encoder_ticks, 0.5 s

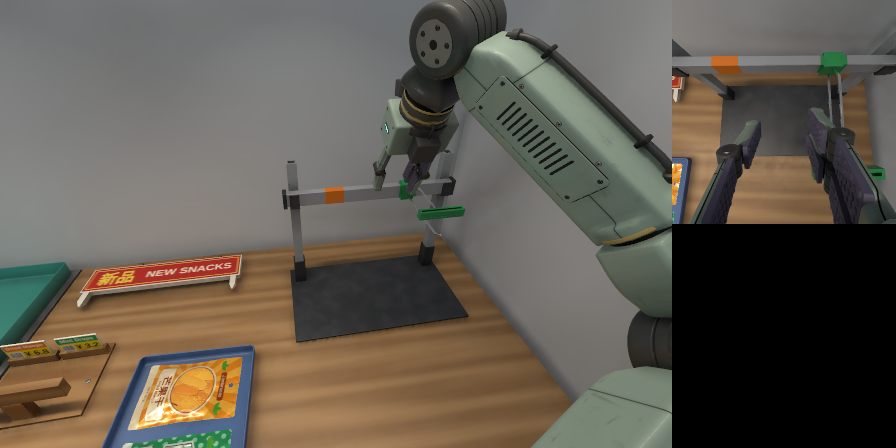R joints 57 103 -50 102 97 -100 -148, 732 -14 1125, 46 15 -87, 31 -95 0, 45. Torso joints 600. Base. Head 9 33. Camera 244 13 1350, 83 12 -55, 15 -99 0
2701,3225,1477,3204,3152,906,365,45,600,0,0,2048,2145,2427

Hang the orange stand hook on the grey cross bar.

2616,3278,1462,3344,3240,901,607,45,600,0,0,2048,2147,2426
